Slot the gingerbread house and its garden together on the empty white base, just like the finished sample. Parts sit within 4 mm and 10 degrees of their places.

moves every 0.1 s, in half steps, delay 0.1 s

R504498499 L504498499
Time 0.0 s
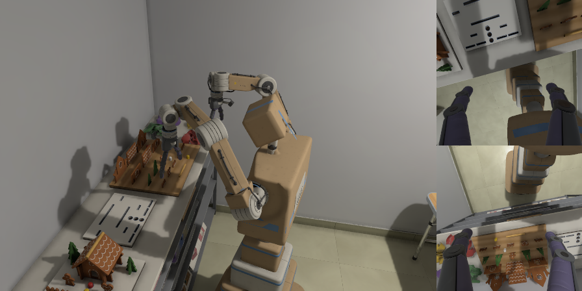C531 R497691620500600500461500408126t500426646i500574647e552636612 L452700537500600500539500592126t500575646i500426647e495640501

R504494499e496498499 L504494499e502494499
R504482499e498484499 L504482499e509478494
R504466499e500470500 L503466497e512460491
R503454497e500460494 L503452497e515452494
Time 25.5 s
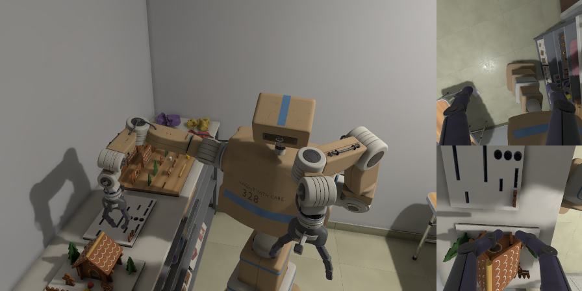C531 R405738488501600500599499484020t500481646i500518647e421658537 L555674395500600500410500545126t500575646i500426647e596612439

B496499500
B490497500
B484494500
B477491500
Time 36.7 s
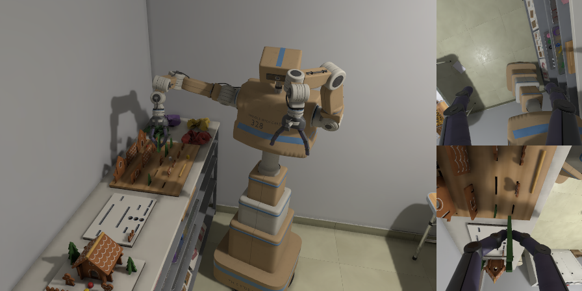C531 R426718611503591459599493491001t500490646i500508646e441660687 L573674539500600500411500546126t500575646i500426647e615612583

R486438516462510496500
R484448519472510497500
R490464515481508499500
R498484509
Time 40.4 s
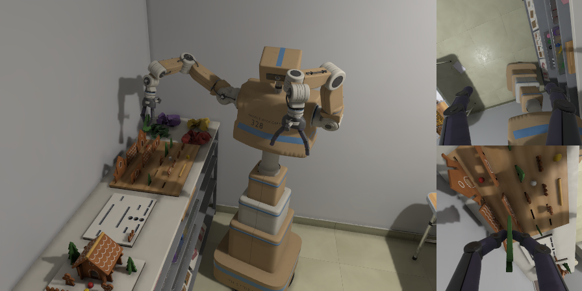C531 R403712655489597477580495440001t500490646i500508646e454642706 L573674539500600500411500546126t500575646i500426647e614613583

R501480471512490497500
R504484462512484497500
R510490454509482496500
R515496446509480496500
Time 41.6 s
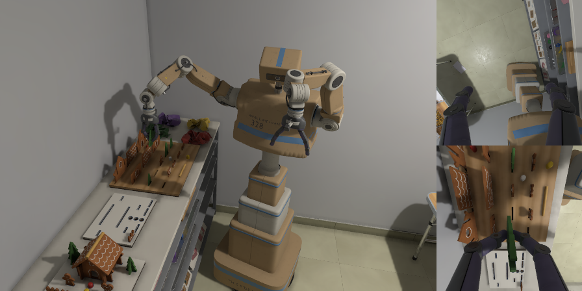C531 R415718622500600499598500479001t500491646i500509647e452634666 L573674539500600500411500546126t500575646i500426647e614613583

R517510487500494500500
R509502496
hold
R504496501
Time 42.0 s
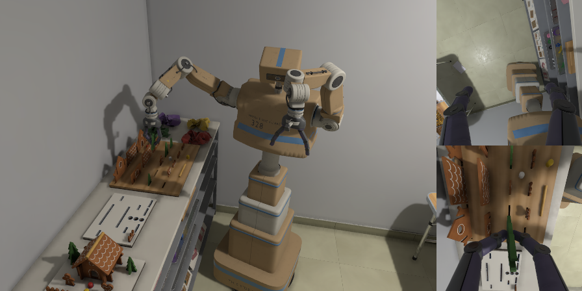C531 R417721620500600500599500483001t500491646i500509647e452635663 L573674539500600500411500546126t500575646i500426647e614613583

R504496501
hold
R499494513
R493490529498500499500
R487486545494500500500
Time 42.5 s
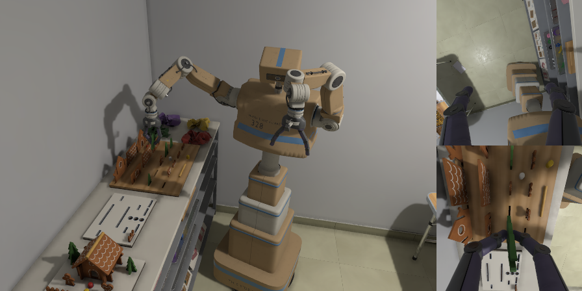C531 R417720621500600500599500483001t500491646i500509647e452635664 L573674539500600500411500546126t500575646i500426647e614613583

R482484557492500500500
R486494549494500500500i500484492
R492508533496500501500
R498510515
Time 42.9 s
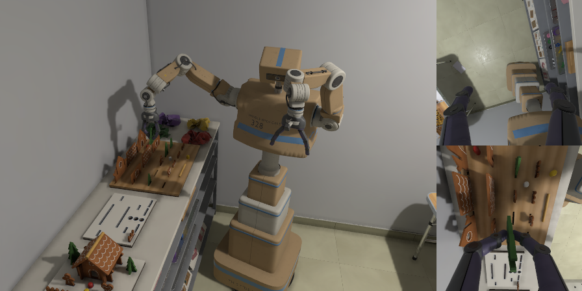C531 R413719631501600494599498483001t500491646i500508647e451635675 L573674540500600500411500546126t500575646i500426647e614613583

R502504506
hold
hold
hold
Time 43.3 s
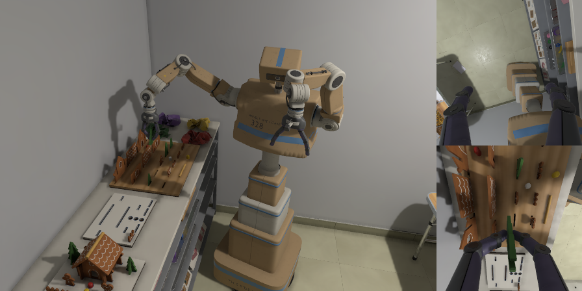C531 R412721632500600494599499483001t500491646i500508647e450636677 L573674539500600500411500546126t500575646i500426647e614613583

hold
hold
B502501500
B506502500
B509502500
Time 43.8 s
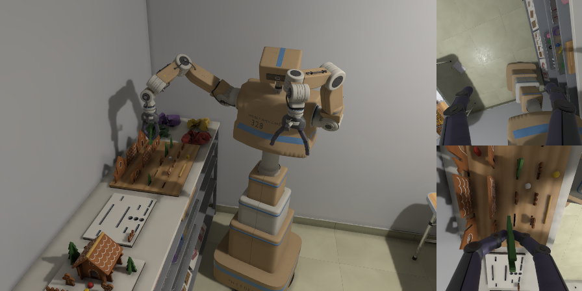C531 R412721632500600494599499483001t500491646i500508647e450636677 L573674539500600500411500546126t500575646i500426647e614613582

B513503500
B517504500
B520505500
B523506500
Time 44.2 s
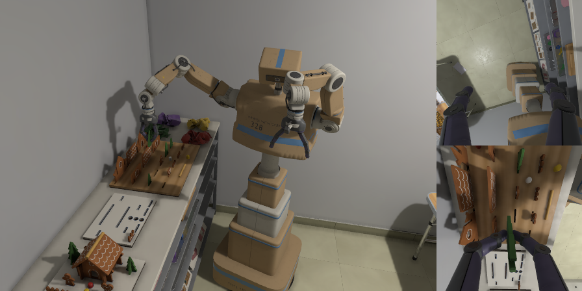C531 R411721627500600494599499483001t500491646i500508647e449636671 L571674534500600500411500546126t500575646i500426647e613613577

B526507500
B528508500
B531509500
B535509499
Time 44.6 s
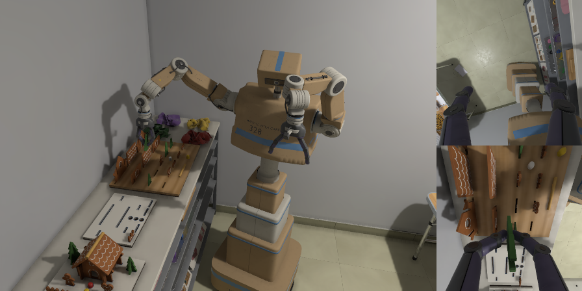C531 R409721617500600494599499483001t500491646i500508647e446636660 L569674524500600500411500546126t500575646i500426647e611613565

B537510499
B539511500
B541511500
B542511500
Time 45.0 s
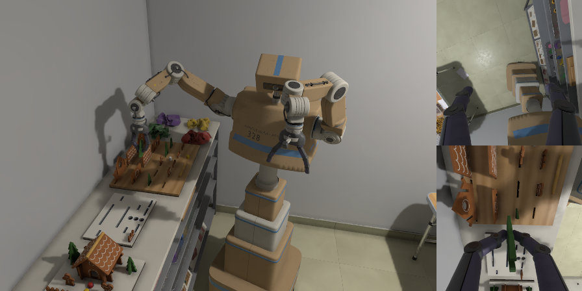C531 R405721599500600494598499483001t500491646i500508647e443636643 L565674506500600500411500546126t500575646i500426647e607613549

B545512500
B546512500
B546512499
B546513499
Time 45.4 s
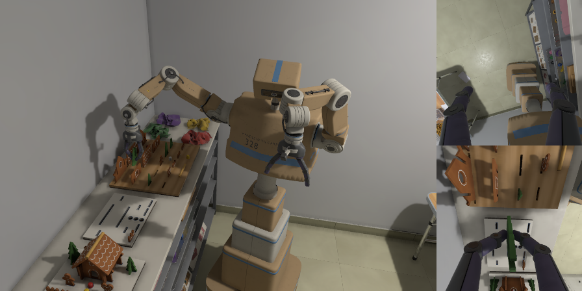C531 R401721580500600494598499483001t500491646i500508647e439636624 L561674486500600500411500546126t500575646i500426647e603613530

B547513500
B548513500
B546512500
B546512500
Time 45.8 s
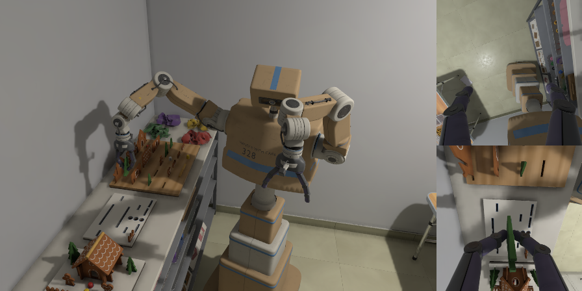C531 R397721562500600494598499483001t500491646i500508647e434636603 L557674468500600500411500546126t500575646i500426647e598613508

B546512499
B543512499
B544512500
B542511500
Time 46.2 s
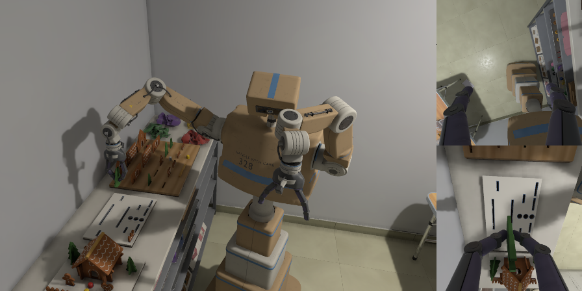C531 R392721539500600494598499482001t500491646i500508647e430636583 L552674445500600500411500546126t500575646i500426647e594613488

B540511500
B537510500
B535509500
B534509500
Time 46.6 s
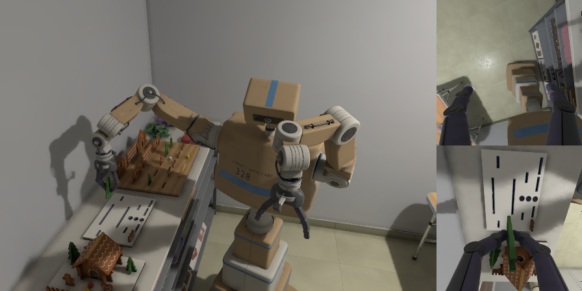C531 R388721521500600494598499482001t500491646i500508647e426636566 L548674427500600500411500546126t500575646i500426647e590613471

B530508499
B527507499
B524507500
B521506500
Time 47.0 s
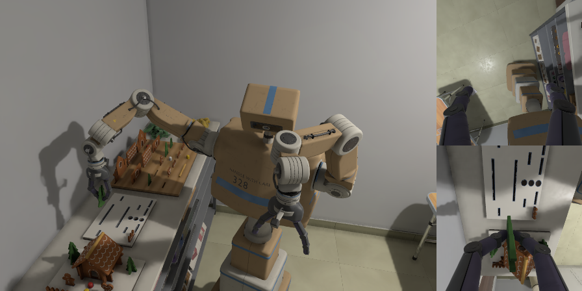C531 R385721507500600494598499482001t500491646i500508647e423636552 L544674413500600500411500546126t500575646i500426647e587613457

B518505500
B514504500
B511503500
B507502500
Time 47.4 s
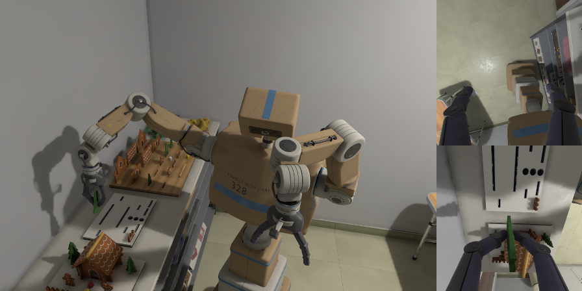C531 R383721499500600494598499482001t500491646i500508647e421636544 L543674405500600500411500546126t500575646i500426647e585613448

hold
hold
hold
hold
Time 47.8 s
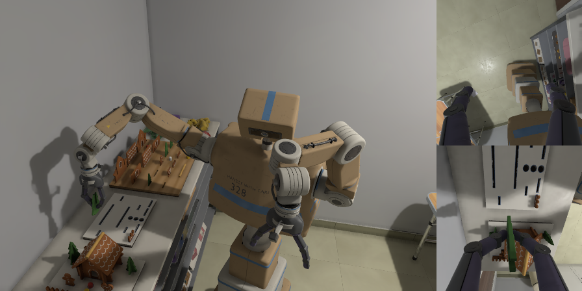C531 R383721497500600494598499482001t500491646i500508647e421636542 L543674403500600500411500546126t500575646i500426647e585613447

hold
R502512506
R498530515498500499500
R494552522495500497500
